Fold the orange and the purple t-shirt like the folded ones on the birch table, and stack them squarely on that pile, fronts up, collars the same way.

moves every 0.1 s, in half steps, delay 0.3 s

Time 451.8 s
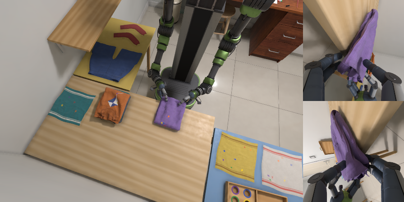C566 R529765376536541416484591538034t500476643i512528645m488527645e527704493 L557765367424541450466409478047t500531645i512466646m488467646e635704460

R499494504 L503492503
R499494504 L503492503
R499494506 L503494503
hold
hold
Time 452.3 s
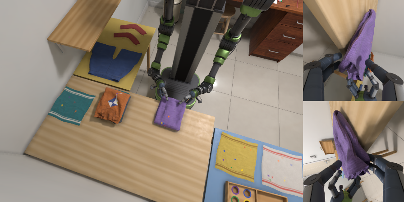C566 R529763378536541416484591538055t500464645i512536646m488536647e528703495 L558763368424541450466409478055t500537646i512464646m488465647e635704462

L500498502
hold
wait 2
R500500500498502500500t500505500i500495500m500495500 L500502500500498502500t500495500i500505500m500505500
R500502500
R500504500t500505500i500495500m500495500 L500504500t500495500i500505500m500505500
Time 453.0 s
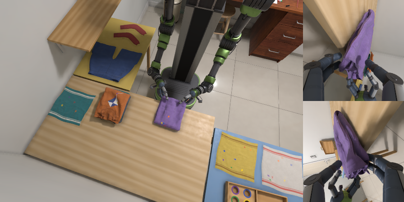C566 R529763378536541416484591538055t500463645i512536646m488536647e529703496 L558762369424541450466409478055t500537646i512464646m488464647e636703463

R500504502t500505500i500495500m500495500 L500504502t500495500i500505500m500505500
R500504502t500505500i500495500m500494500 L500504502t500495500i500505500m500505500
R498504502t500505500i500495500m500494500 L500504502t500495500i500505500m500505500
R498504500t500505500i500495500m500494500 L500504500t500495500i500505500m500505500
R498504500t500505500i500495500m500494500 L500504500t500495500i500505500m500505500
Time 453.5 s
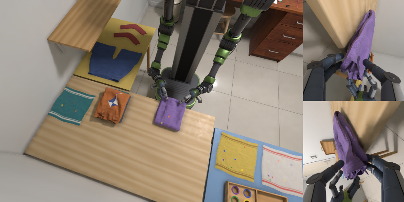C566 R529763378536540416484591537043t500470645i512530647m488530647e528703495 L558763369424540449467408477043t500530646i512470646m488470647e636703462

R500504500t500505500i500495500m500494500 L500504500t500495500i500505500m500505500
R500504502t500505500i500495500m500494500 Lt500495500i500505500m500505500
R500504502t500505500i500495500m500494500 L498504502t500495500i500505500m500505500
R500504502t500505500i500495500m500494500 Lt500495500i500505500m500505500
R498504500t500505500i500495500m500494500 L498504502t500495500i500505500m500505500
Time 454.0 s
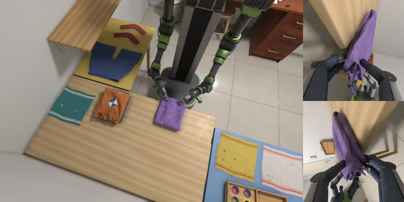C566 R528764378536540416484591537027t500477645i512523646m488521647e528703494 L558764369424540449467408477028t500523646i512477646m488478647e635704461

Rt500505500i500495500m500494500 L500504500t500495500i500505500m500505500
R498504500t500505500i500495500m500494500 L500506500t500495500i500505500m500505500
Rt500505500i500495500m500494500 Lt500495500i500505500m500506500
R500504502t500505500i500495500m500494500 L500504500t500494500i500505500m500506500
R500504502t500506500i500495500m500494499 L500504500t500494500i500505500m500506500
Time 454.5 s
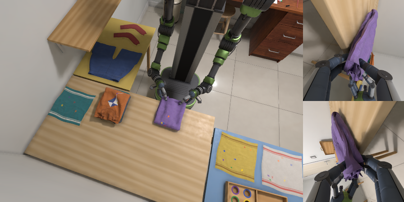C566 R528765378536540416484592537013t500484646i512516647m488513647e528704494 L558765369424540449467408478014t500516646i512484647m488484647e635704461

Rt500506500i500495500m500493499 Lt500494499i500505500m500506499
Rt500505499i500494500m500493499 Lt500495499i500505500m500507499
Rt500502498i500493499m500492499 Lt500497499i500506500m500507499
Ri500492499m500496498 Lm500507499
Rt500503498i500492498m500497498 Li500507499m500508499
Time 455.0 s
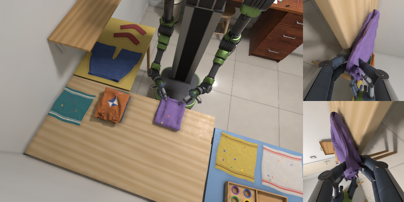C566 R528766378536540416484592537005t500488647i512511648m488508648e528704493 L558766369424540449467408477006t500512647i512489647m488490648e635704460

Ri500492499 Lt500496498i500508499m500508499
Rt500506498i500494498m500494498 Lm500504498
Rt500515493i500488494m500488494 Li500509499
Rt500523488i500482490m500482491 Lt500491496i500506497m500508496
Rt500525487i500480489m500480490 Lt500483492i500512494m500515494
Lt500475487i500518490m500521490
R498500498 Lt500474486i500521489m500522489
hold
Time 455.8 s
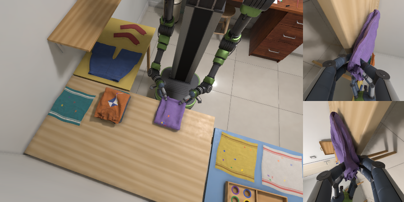C566 R528766379536540416484591537002t500487646i512507647m488506647e528704493 L558766369424541449467409477004t500514647i512492648m488493648e635704461

R498498498 L497496497
R498492498 L498490498
R498484500 L498482498500502500500
R501480504502498500500t500521490i500484493m500483492 L498476500i500520490
R501476504t500515493i500489495m500488494 L498474502500502498500
R501474504506498501500t500513495i500491496m500490496 L501474504501502496500t500481491i500515493m500516492
